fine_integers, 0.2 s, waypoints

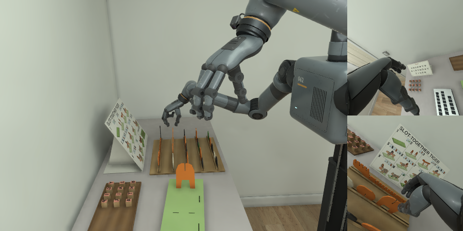R 568 -514 162, 5 -1 -100, 99 -10 5, 27, tips 17 25 124, 25 68 125, 6 68 125, -13 40 67. L 539 333 533, 0 0 -100, -91 -42 0, 96, tips 17 13 122, 29 -106 123, 6 -107 125, -18 -107 121. Base. Camera 686 844 701, -9 -94 -34, -99 11 -4
56795,-51390,16189,22971,20874,428,2662,1692,2515,12393,2545,6821,12477,560,6833,12475,-1310,4020,6674,53918,33276,53295,26469,-16898,-11,9600,1687,1264,12196,2906,-10597,12349,560,-10689,12459,-1799,-10703,12099,0,0,0

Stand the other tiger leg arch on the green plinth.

56795,-51390,12189,22900,20930,509,2733,1703,2486,12382,2575,6882,12477,560,6839,12472,-1300,4021,6684,53904,33274,53307,26384,-17093,-90,9600,1684,1264,12196,2906,-10597,12349,560,-10689,12459,-1799,-10703,12099,0,0,0
